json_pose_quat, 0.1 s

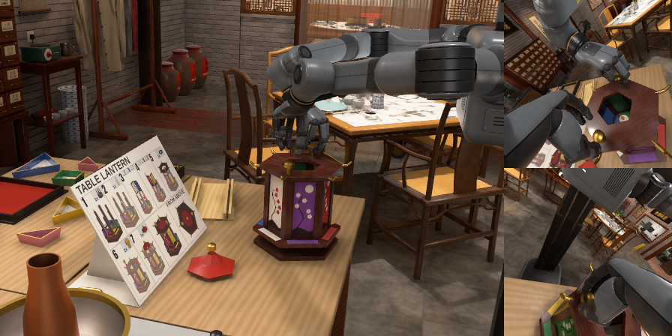R 494 -17 258, -1 0 -100, -87 50 1, 16, tips 16 30 123, 25 63 124, 6 64 124, -14 43 56. L 522 153 301, -1 1 -100, -64 77 1, 42, tips 16 -18 124, 26 -75 125, 6 -76 124, -13 -40 66. Base. Camera 286 1460 712, 23 -91 -33, -97 -26 3
{"right": {"position": [0.494, -0.017, 0.258], "rotation": [0.003, 0.502, -0.865, -0.001], "gripper": 0.016, "thumb": [0.016, 0.030, 0.123], "index": [0.025, 0.063, 0.124], "middle": [0.006, 0.064, 0.124], "ring": [-0.014, 0.043, 0.056]}, "left": {"position": [0.522, 0.153, 0.301], "rotation": [0.002, 0.343, -0.939, -0.004], "gripper": 0.042, "thumb": [0.016, -0.018, 0.124], "index": [0.026, -0.075, 0.125], "middle": [0.006, -0.076, 0.124], "ring": [-0.013, -0.040, 0.066]}, "base": [0.000, 0.000, 0.000]}

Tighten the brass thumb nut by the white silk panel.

{"right": {"position": [0.494, -0.018, 0.257], "gripper": 0.002, "thumb": [0.021, 0.056, 0.113], "index": [0.024, 0.048, 0.119], "middle": [0.006, 0.049, 0.118], "ring": [-0.013, 0.042, 0.056]}, "left": {"position": [0.521, 0.152, 0.300], "rotation": [0.004, 0.166, -0.986, -0.005], "gripper": 0.040, "thumb": [0.017, -0.018, 0.124], "ring": [-0.013, -0.040, 0.067]}}
